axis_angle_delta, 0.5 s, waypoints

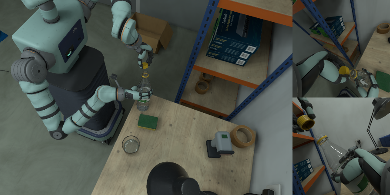R 516 -65 161, 53 82 -24, 84 -46 29, 32, tips 16 14 103, 16 62 104, -1 55 107. L 486 -40 297, 12 -32 -94, -41 -88 25, 25, tips 13 -19 105, 18 -56 105, 4 -57 105. Camera 656 -521 954, -15 45 -88, 93 36 3

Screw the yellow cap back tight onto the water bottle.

right position: 0.0 0.0 0.0; rotation: -0.99 0.14 0.03 0.2; gripper: 1.7; thumb: 0.1 3.7 -1.2; index: 0.1 -1.8 -0.4; middle: 0.4 -2.1 -0.9
left position: 0.6 -0.7 -2.2; rotation: -0.84 0.55 -0.01 0.8; gripper: 1.0; thumb: 0.1 -1.4 -0.3; index: -0.1 1.0 -0.3; middle: 0.0 0.3 -0.1
